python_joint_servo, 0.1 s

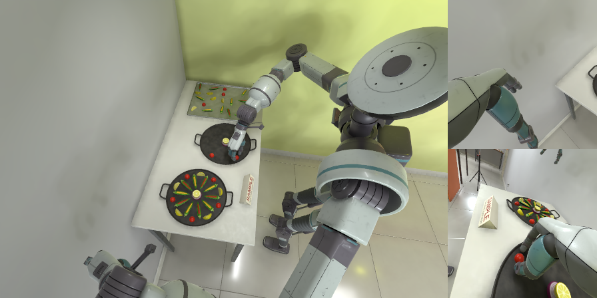R joints 91 53 -103 122 76 -36 -1, 487 -49 891, -11 6 -99, 31 95 2, 18, tips 21 30 153, 24 82 155, 9 54 84. L joints 35 65 11 95 65 -84 0, 639 659 1150, 0 0 -100, -100 0 0, 119, tips 21 13 152, 30 -130 154, 6 -130 154. Torso joints 523. Base. Camera 333 611 1925, 19 -54 -82, -93 -37 3
right.servo_j([1.592, 0.921, -1.803, 2.129, 1.321, -0.621, -0.014])
right.gripper.move(0.018)
right.move_thumb(0.021, 0.030, 0.153)
right.move_index(0.024, 0.082, 0.155)
right.move_middle(0.009, 0.054, 0.084)
left.servo_j([0.615, 1.132, 0.192, 1.662, 1.138, -1.463, 0.001])
left.gripper.move(0.119)
left.move_thumb(0.021, 0.013, 0.152)
left.move_index(0.030, -0.130, 0.154)
left.move_middle(0.006, -0.130, 0.154)
torso.move(0.523)
base.move(0.000, 0.000, 0.000)

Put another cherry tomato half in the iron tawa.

right.servo_j([1.626, 0.954, -1.780, 2.153, 1.367, -0.651, -0.020])
right.gripper.move(0.015)
right.move_thumb(0.021, 0.034, 0.153)
right.move_index(0.023, 0.082, 0.155)
right.move_middle(0.009, 0.054, 0.089)
left.servo_j([0.613, 1.132, 0.194, 1.664, 1.139, -1.464, 0.002])
